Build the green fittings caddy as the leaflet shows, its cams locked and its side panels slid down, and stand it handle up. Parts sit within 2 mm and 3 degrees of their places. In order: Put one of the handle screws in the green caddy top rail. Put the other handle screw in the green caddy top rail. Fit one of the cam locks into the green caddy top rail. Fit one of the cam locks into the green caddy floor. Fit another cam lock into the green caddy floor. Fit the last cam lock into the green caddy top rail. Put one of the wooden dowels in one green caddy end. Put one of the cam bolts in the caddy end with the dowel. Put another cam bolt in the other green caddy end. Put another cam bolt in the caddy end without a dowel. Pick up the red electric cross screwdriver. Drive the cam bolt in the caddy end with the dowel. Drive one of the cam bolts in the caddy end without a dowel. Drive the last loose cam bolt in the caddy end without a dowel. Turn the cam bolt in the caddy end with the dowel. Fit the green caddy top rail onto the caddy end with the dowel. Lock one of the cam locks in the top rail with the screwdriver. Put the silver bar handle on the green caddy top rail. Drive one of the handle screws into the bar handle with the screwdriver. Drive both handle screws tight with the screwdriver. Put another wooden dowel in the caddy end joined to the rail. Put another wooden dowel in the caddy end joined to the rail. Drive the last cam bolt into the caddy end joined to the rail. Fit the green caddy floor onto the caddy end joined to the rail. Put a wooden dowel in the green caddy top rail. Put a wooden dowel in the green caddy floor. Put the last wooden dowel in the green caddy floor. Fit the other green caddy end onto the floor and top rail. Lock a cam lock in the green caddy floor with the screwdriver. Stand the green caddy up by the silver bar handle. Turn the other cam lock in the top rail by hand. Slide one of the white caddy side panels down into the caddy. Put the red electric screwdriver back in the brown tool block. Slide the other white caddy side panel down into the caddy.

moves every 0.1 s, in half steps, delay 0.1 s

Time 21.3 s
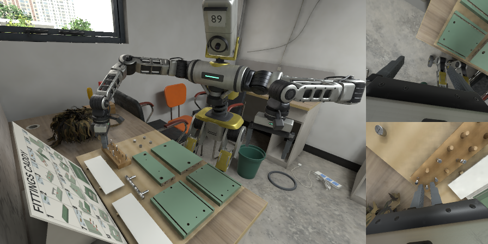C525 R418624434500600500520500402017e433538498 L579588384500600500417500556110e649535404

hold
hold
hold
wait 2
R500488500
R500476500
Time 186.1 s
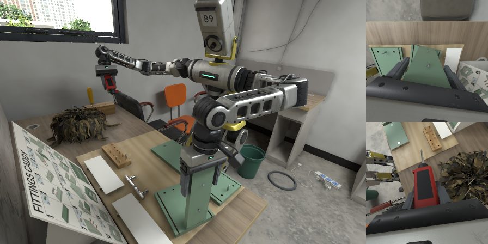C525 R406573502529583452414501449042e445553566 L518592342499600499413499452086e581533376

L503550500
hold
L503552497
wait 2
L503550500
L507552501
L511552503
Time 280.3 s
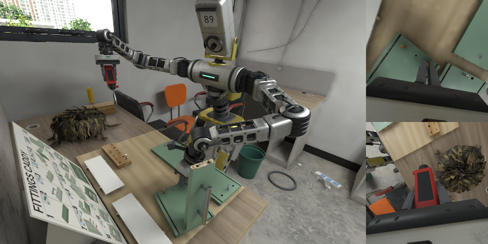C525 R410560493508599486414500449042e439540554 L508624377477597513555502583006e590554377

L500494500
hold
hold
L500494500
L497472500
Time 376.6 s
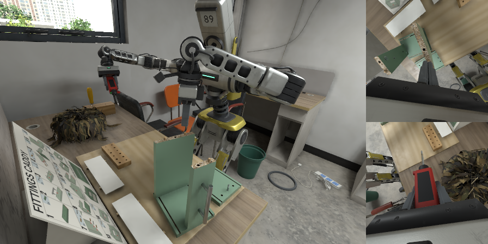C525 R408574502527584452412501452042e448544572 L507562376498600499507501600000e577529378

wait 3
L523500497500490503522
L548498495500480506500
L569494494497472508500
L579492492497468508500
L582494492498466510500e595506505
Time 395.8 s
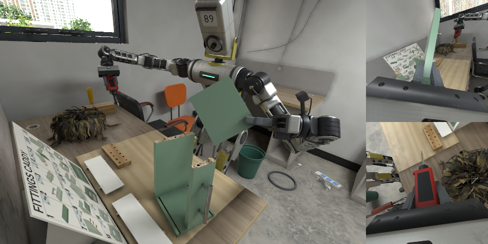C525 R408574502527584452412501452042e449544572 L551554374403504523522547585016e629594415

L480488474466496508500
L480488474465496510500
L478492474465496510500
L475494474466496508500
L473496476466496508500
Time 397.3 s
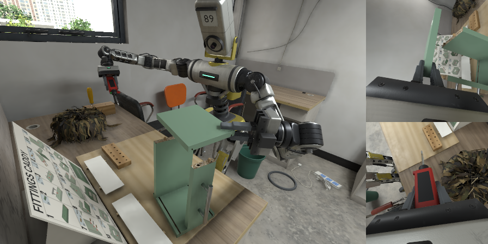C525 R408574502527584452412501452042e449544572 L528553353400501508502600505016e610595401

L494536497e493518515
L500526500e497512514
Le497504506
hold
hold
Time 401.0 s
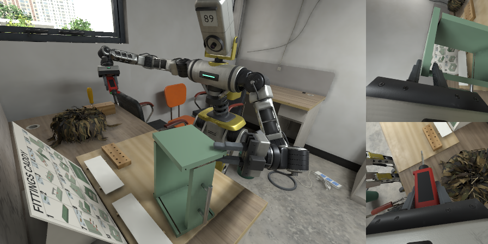C525 R408574502527584452412501452042e449544572 L526569352400499508499600500028e606601408

L550498496500500500540
L562496498499502499540
L562494501496502493540
L544484508492506483540
L522474514488508473534
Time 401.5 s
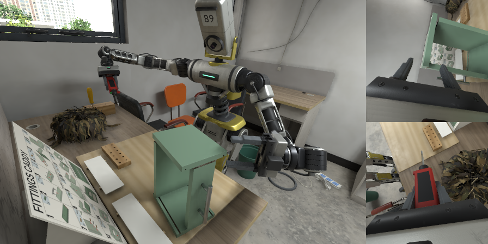C525 R408574502527584452412501452042e449544572 L538568352400502508501600499076e613600409

L513470519485510467500
L513470519485510467500
L513468519483510469500
L511468517483510469500
L513468516483510469500e527430465
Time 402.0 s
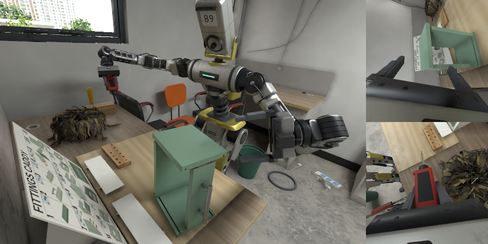C525 R408574502527584452412501452042e449544572 L543560356406531514529595484110e622586400

L513470516485512470500e523426466
L507472516486512469500e519424471
L503476514485512470500e512424472
L496480513485512470500
L490484510485514470500
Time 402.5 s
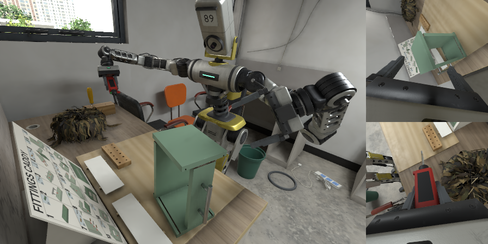C525 R408574502527584452412501452042e449544572 L545553361421559517552579467110e627567391

L484488507483514472500
L476494504483516472500
L467498504486518472500e427480462
L460500502485518473500e430476468
L455504500485518473500e432470474
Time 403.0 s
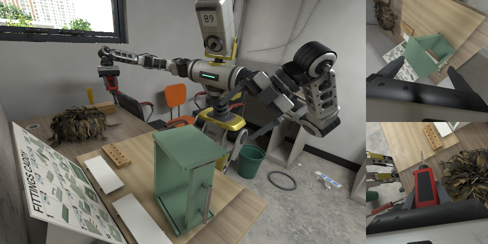C525 R408574502527584452412501452042e449544572 L540550362443581517565556449110e615555382

L449508499485520473500e430462477
L448510498485520473500e432460482
L446510497485520473500e431458487
Re501502499 L446510497486520474500e434452492
L446512497486520474500e436450498
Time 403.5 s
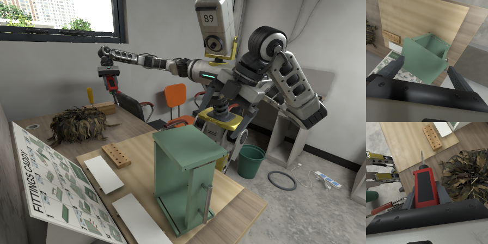C525 R408574502527584452412501452042e449544572 L526552362469594512565531430110e596545376

L446510497485520473500e433450504
L448512495485520473500e426452508
L451520495486518477500e438458511
L459530495489516480500e450468512
L476540495493510487500e473484507
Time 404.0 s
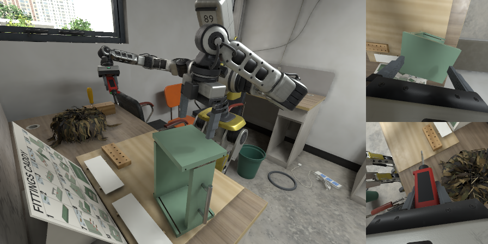C525 R408575502527584452412501452042e448544572 L512556361495600503555506416110e578532377

L490544498e500504500
L500530500
hold
hold
hold
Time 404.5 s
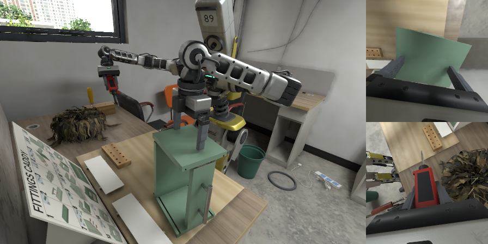C525 R408574502527584452412501452042e449544572 L509564360501600500551500414110e575531378

L500508500
L500518500
L501524501
L503524500
L503532500
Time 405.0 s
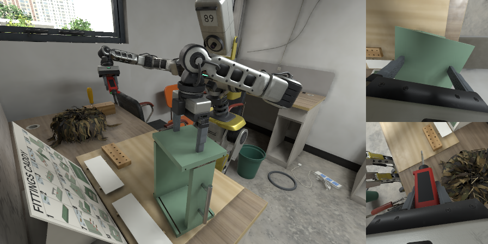C525 R408574502527584452412501452042e449544572 L509566360499600500551501414110e575532378

L503538500
L503538500
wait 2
L503540497499500496500
L503544497494500491500
L504546496490500490500
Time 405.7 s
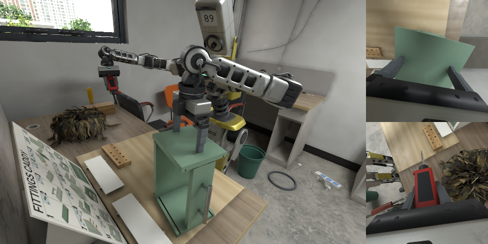C525 R408575503527583452412501452042e449544572 L509567361499600500551500414110e576533377

R499498496 L506546494489500489500
L507548493487500487500
L507550493
hold
hold
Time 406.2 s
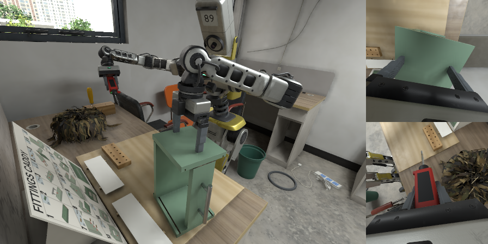C525 R408574503527583452412501452042e449544572 L508567361499600498551499414109e576533377

L507552493490500487500
L506552494497500491500
L504550496503500497500
L503550500507500499500
L501550501511500500500
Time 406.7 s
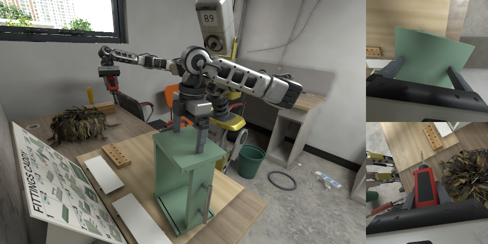C525 R408574503527583452412501452042e449544572 L509567360498600500551501414109e576534377

L500550503514500503500
hold
hold
hold
hold
L500550503511500500500
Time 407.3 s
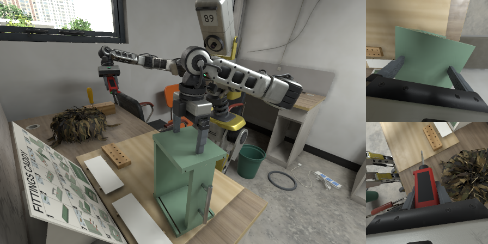C525 R408574503527583452412501452042e449544572 L509567360498600500551501414110e576534377

L501550501503500497500
L503550497497500494500
L504550496490500490500
L506552494487500487500
L506552492485500484500
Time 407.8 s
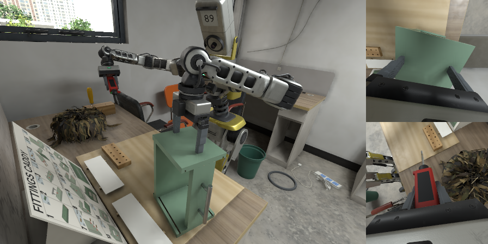C525 R408574503527583452412501452042e449544572 L509567361499600498551499414109e576534377

L507552490485500484500
L507554490
hold
hold
hold
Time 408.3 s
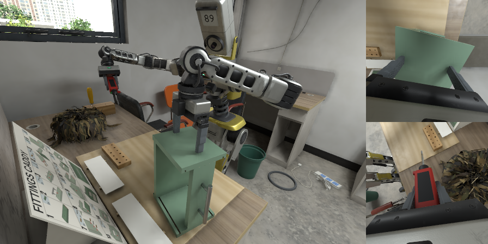C525 R408574503527583452412501452042e449544572 L509567361499600497551498414109e576534377

hold
hold
L507556490
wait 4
L506550492489500486500
L506546494492500489500
L506540494490500490500
L504536496490500490500
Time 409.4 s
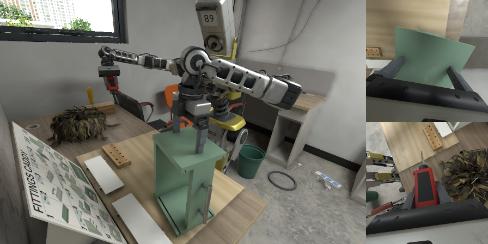C525 R408574503527583452412501452042e449544572 L509567361499600499551500414109e576534377

hold
hold
R516512476499500499500
R534526452494500497500
R549536435493500496500
R555542427492500494500
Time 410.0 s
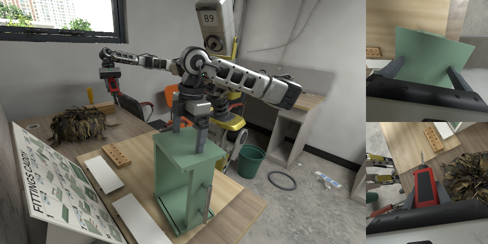C525 R412577498528582451413501452042e449544573 L509567361499600499552500414109e576534377

R557544421492500494500
R559544420492500494500
R560544421492500494500
R560544421490500496500
R559544420490500496500
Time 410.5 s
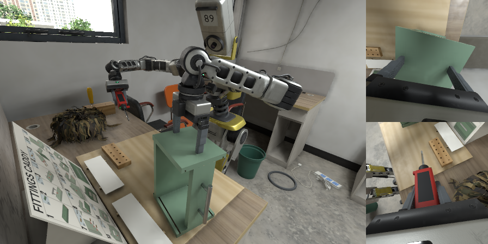C525 R428589478532577445413501451042e447547570 L509567361499600499552500414109e576534377

R559546420490500493500
R559546420490500493500e482528462
R559544420490500496500
R559542420490500496500
R560544421492500494500
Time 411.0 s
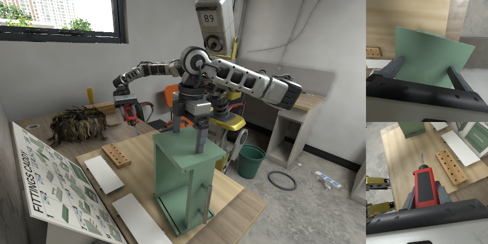C525 R444601457535570438413501451042e442555560 L509567361499600499552500414109e576534377

R559544423492500494500
R557546421490500496500
R559546420490500496500
R559544420492500494500
R559544420492500494500
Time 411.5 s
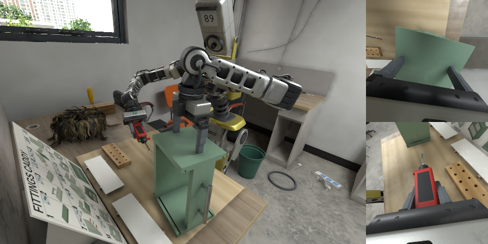C525 R460613436539563433413501451042e440568544 L509567361499600499552500414109e576534377

R557544421492500497500
R555538424492500497500e514536428
R549528427494500497500
R537516438
R526508452
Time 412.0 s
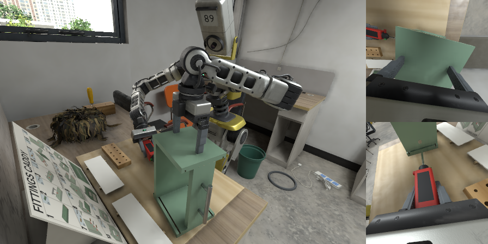C525 R476623416542556429413501450042e443579525 L509567361499600499552500414109e576534377

R512502472
hold
hold
hold
hold
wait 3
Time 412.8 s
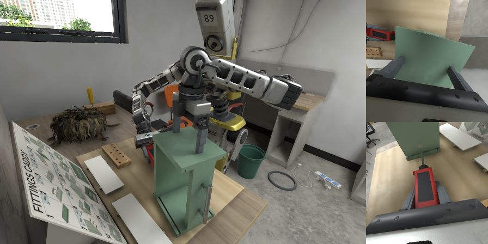C525 R479624410541556429413501451042e445580519 L509567361499600499552500414109e576534377

hold
R499504496
hold
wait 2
R501496493499500499500
R504492484
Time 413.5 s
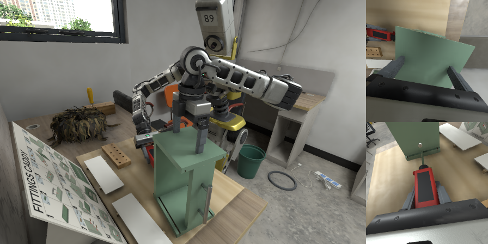C525 R479624409541556428413501450042e445580518 L509567361499600499552500414109e576534377

R506492483499498501500
R504494484499498501500
R504498487
R503500492
R501500493
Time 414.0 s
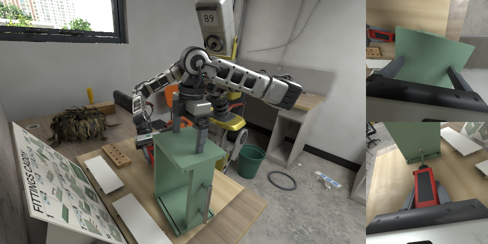C525 R481623406542555428414500450042e446580515 L509567361499600499552500414109e576534377

R503500492
R506500489
R507502487
R507500485
R507500485
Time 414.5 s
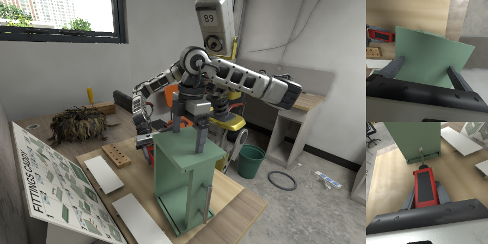C525 R481623406542556428414500449042e446580515 L509567361499600499552500414109e576534377

hold
hold
hold
R502500490
R496500501
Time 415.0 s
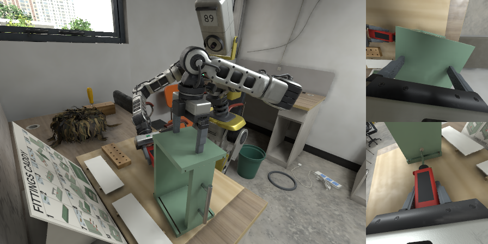C525 R481623406543556429414500448042e446580515 L509567361499600499552500414109e576534377

R490504510
R487508515
R491504511
hold
R499502499
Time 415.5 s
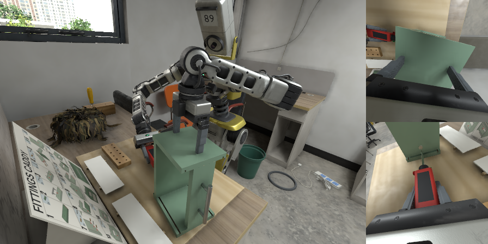C525 R480623408542555428414500450042e445581518 L509567361499600499552500414109e576534377

hold
hold
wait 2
R503496492
R507492487501500499500
R507494485
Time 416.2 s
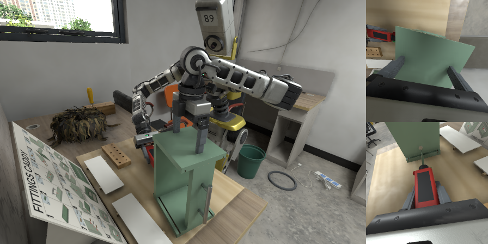C525 R480623408542555428414500450042e445581517 L509567361499600499552500414109e576534377

R504498487
R504500490
R503500492
R503500492
R504502490
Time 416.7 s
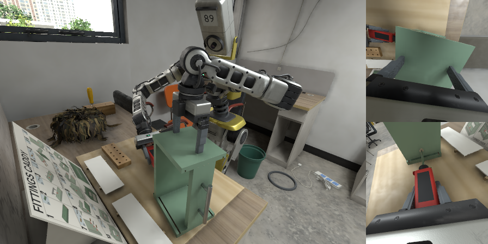C525 R481622406542556429414501449042e446580515 L509567361499600499552500414109e576534377

R504502487
hold
R507502485
R504502487500500500500
hold
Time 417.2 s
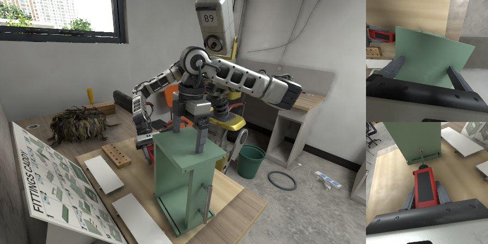C525 R481622405542556429414501449042e446580514 L509567361499600499552500414109e576534377

hold
R507502487
hold
hold
R501500496 L504536496
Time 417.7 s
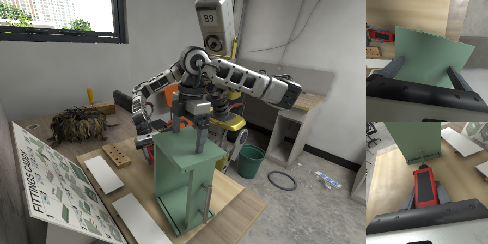C525 R481622405542556429414500449042e446580514 L509567361499600499552500414109e576534377

R494500506
R490506513
R487510518
R491508514
hold
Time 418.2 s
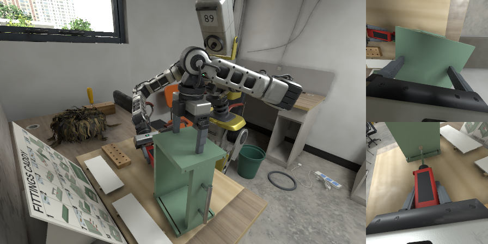C525 R479623408542556429414501449042e445581517 L509567361499600499552500414110e576534377

hold
hold
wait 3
R487488518
R476472538
R477444534504502493500
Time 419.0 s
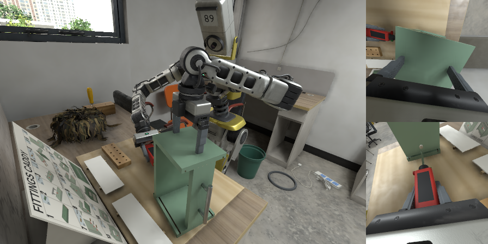C525 R478622411542556429414501450042e445580519 L509567361499600499552500414110e576534377

R490416518509500486500
R497400508509500483500
R500398506509500483500
R501398501510500485500
R501402499510500485500e485454487
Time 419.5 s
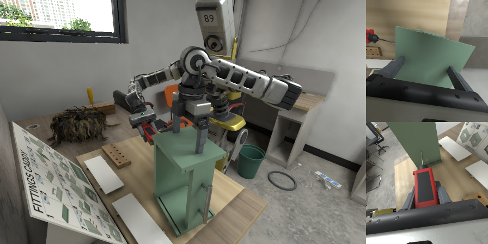C525 R476598416548555432414515451042e440571525 L509567361499600499552500414109e576534377

R507414487509500486500
R513430476507500487500
R520460466
R519488462
R512502475
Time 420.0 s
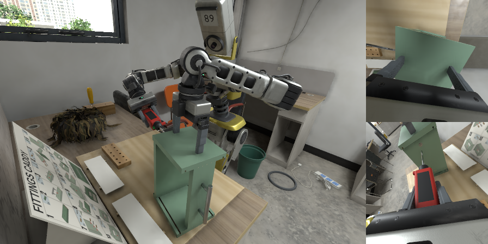C525 R479580411554555436416526452042e437562518 L509567361499600499552500414109e576534377

R503500489
hold
hold
R499502499
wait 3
R500496492
R502494484501500499500
